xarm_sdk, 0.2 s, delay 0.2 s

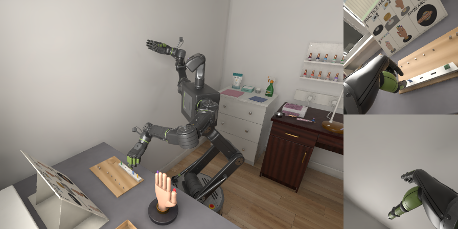R 274 -280 672, 88 39 27, 37 -92 13, 96, tips 15 -12 123, 21 106 124, 4 106 125, -13 107 122, -28 104 102. L 506 277 76, 12 12 -99, -75 -63 -17, 5, tips 15 -32 125, 15 -61 126, 6 -43 74, -10 -41 66, -21 -39 59. Base. Camera 535 1161 789, -25 -87 -42, -96 27 1
right.set_servo_cartesian([274.2, -280.4, 672.1, 26.5, -72.6, 176.4])
right.set_gripper_position(850)
right.move_thumb(15.0, -12.0, 123.1)
right.move_index(21.1, 105.7, 124.2)
right.move_middle(3.9, 106.3, 125.3)
right.move_ring(-12.5, 106.7, 121.6)
right.move_little(-28.1, 104.4, 102.2)
left.set_servo_cartesian([506.3, 276.9, 75.8, -170.4, 0.6, -49.8])
left.set_gripper_position(45)
left.move_thumb(15.0, -32.2, 124.9)
left.move_index(15.4, -61.3, 125.6)
left.move_middle(6.4, -43.3, 73.9)
left.move_ring(-10.1, -40.6, 65.8)
left.move_little(-21.5, -39.2, 59.1)
base.move(0.0, 0.0, 0.0)

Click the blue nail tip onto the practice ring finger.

right.set_servo_cartesian([274.4, -279.9, 672.1, 26.6, -72.6, 176.3])
left.set_servo_cartesian([511.4, 279.7, 46.9, -170.2, 0.2, -49.8])
left.set_gripper_position(37)
left.move_thumb(15.0, -33.2, 124.9)
left.move_index(15.2, -61.2, 125.5)
left.move_middle(6.4, -43.3, 74.1)
left.move_ring(-10.1, -40.7, 66.0)
left.move_little(-21.2, -39.2, 59.1)
base.move(-0.1, 0.1, 0.0)
